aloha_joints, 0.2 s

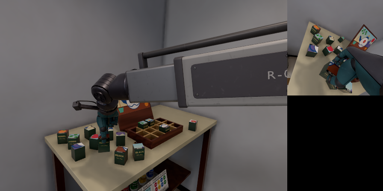R joints -37 79 102 -31 -57 58, 615 340 105, -2 -1 -100, 99 -16 -2, 37, tips 15 17 122, 24 69 123, 6 70 123, -8 29 68, -17 30 58. Torso joints 690. Base. Camera 58 418 390, 90 -38 -22, -38 -93 4
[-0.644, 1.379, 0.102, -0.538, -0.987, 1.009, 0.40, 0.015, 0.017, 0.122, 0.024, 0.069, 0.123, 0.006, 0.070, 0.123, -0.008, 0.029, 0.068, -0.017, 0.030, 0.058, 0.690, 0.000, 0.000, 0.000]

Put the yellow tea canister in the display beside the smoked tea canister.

[-0.538, 1.396, 0.087, -0.446, -0.927, 0.794, 0.24, 0.016, 0.029, 0.120, 0.023, 0.062, 0.122, 0.006, 0.064, 0.121, -0.008, 0.028, 0.065, -0.016, 0.030, 0.058, 0.690, 0.000, 0.000, 0.000]
